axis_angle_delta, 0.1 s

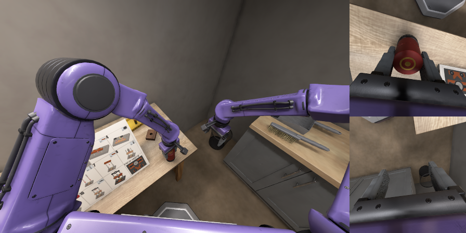R 477 -182 141, 0 0 -100, 79 62 0, 85. L 405 49 73, 0 0 -100, -70 71 0, 53. Base. Camera 128 5 686, 66 4 -75, 6 -100 0

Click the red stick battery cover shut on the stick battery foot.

right position: 0.0 0.0 0.0
left position: 0.0 0.0 -0.8; rotation: 0.43 0.81 -0.40 0.1; gripper: 8.5
base: 0.0 0.0 0.0
